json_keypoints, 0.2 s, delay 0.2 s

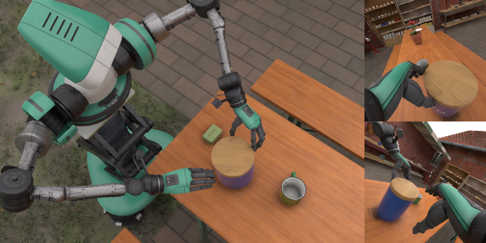R 556 -24 237, 25 48 -84, 59 61 52, 96, tips 15 -12 123, 21 104 125, 4 106 125, -12 107 122, -28 103 103. L 583 199 199, 11 -39 -92, -99 -9 -8, 80, tips 13 -1 125, 20 -97 127, 4 -95 125, -12 -94 122, -27 -95 107. Camera 901 -324 1446, -38 31 -87, 75 65 -9
{"right": {"points": [525.3, -80.8, 338.0, 521.5, -59.3, 206.6, 590.1, 11.8, 267.3], "thumb": [14.6, -11.7, 122.8], "index": [21.2, 104.1, 124.8], "middle": [3.9, 106.2, 125.3], "ring": [-12.4, 107.1, 121.7], "little": [-27.5, 103.1, 102.9]}, "left": {"points": [569.8, 245.1, 309.0, 533.7, 194.1, 195.0, 632.8, 203.2, 203.3], "thumb": [12.9, -1.2, 124.6], "index": [20.1, -96.8, 126.8], "middle": [4.1, -95.3, 125.3], "ring": [-12.3, -94.3, 122.0], "little": [-27.5, -95.0, 107.0]}}

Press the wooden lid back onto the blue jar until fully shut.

{"right": {"points": [525.4, -81.4, 338.0, 521.6, -59.9, 206.5, 590.2, 11.2, 267.3], "thumb": [14.7, -11.9, 122.8], "index": [21.3, 105.6, 124.6], "middle": [4.0, 105.9, 125.2], "ring": [-12.3, 107.1, 121.8], "little": [-27.8, 104.3, 101.9]}, "left": {"points": [569.0, 256.7, 298.3, 540.7, 206.6, 185.1, 623.0, 213.8, 191.7], "thumb": [16.3, -11.7, 125.5], "index": [21.1, -90.7, 126.8], "middle": [4.1, -93.3, 125.3], "ring": [-12.4, -94.1, 122.0], "little": [-27.5, -94.0, 107.0]}}
